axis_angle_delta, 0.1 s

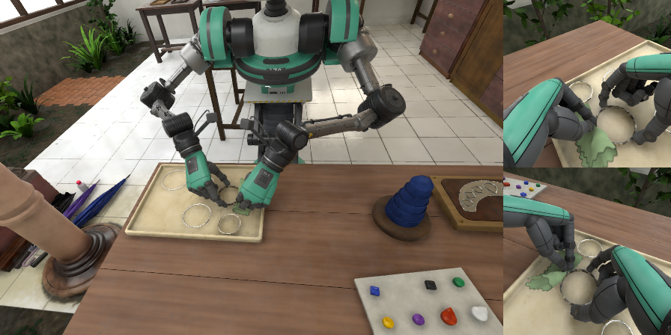R 561 -125 21, -5 49 -87, 100 10 0, 40, tips 15 9 124, 15 85 125, 6 44 69, -10 41 61, -22 40 55. L 589 -80 23, -14 -47 -87, -97 26 1, 0, tips 10 -39 124, 18 -43 123, 6 -45 63, -10 -43 56, -22 -42 51. Base. Camera 951 39 515, -70 -14 -70, -11 99 -9

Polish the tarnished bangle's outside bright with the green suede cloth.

right position: 0.1 0.0 -0.1; rotation: 0.55 0.71 0.45 0.2; gripper: 2.6; thumb: 0.1 0.6 0.0; index: 0.0 -0.5 0.0; middle: 0.0 0.0 0.0; ring: 0.0 0.0 -0.1; little: 0.0 0.0 0.0
left position: -0.5 0.3 -0.3; rotation: -0.08 -0.16 0.98 3.4; thumb: 0.6 -1.5 -0.4; index: 0.1 0.7 -0.3; middle: 0.0 0.0 0.0; ring: 0.0 0.0 0.0; little: 0.0 0.0 0.0
base: 0.0 0.0 0.0
